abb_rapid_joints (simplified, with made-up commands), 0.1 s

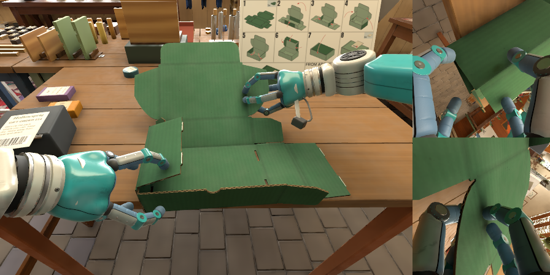R joints 47 23 -43 41 122 -51 -81, 598 -106 74, 27 86 -42, 33 33 89, 23, tips 0 -19 123, 11 0 123, 0 18 122, -23 0 122. L joints 4 33 -43 125 21 -59 -91, 343 98 67, 47 -51 -72, 81 58 12, 80, tips 0 47 123, 46 0 123, 0 -47 123, -47 0 123. Torso joints 534. Base. Head 0 42. Camera 160 0 335, 74 0 -67, 0 -100 0
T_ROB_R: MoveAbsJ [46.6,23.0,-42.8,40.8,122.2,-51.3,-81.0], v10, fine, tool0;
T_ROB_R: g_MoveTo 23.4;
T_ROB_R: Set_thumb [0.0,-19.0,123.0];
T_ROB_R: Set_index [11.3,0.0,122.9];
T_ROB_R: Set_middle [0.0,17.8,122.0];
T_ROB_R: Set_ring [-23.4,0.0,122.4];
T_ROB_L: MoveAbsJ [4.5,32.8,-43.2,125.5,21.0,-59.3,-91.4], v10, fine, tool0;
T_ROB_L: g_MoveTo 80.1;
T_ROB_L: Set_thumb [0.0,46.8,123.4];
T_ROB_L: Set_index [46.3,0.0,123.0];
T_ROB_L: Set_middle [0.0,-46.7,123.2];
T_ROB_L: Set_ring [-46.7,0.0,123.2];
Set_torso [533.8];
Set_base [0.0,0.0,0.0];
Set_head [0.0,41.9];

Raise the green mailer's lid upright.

T_ROB_R: MoveAbsJ [46.6,23.0,-42.8,40.9,122.1,-51.2,-80.9], v10, fine, tool0;
T_ROB_R: g_MoveTo 0.0;
T_ROB_R: Set_thumb [0.0,3.0,110.0];
T_ROB_R: Set_index [-17.7,0.0,100.9];
T_ROB_R: Set_middle [0.0,-10.2,104.1];
T_ROB_R: Set_ring [5.6,0.0,105.4];
T_ROB_L: MoveAbsJ [4.5,32.7,-43.3,125.4,21.0,-59.5,-91.4], v10, fine, tool0;
T_ROB_L: g_MoveTo 80.2;
T_ROB_L: Set_thumb [0.0,46.7,123.4];
T_ROB_L: Set_index [46.5,0.0,122.8];
T_ROB_L: Set_middle [0.0,-47.2,122.9];
T_ROB_L: Set_ring [-44.6,0.0,123.5];
Set_base [0.1,0.0,0.0];
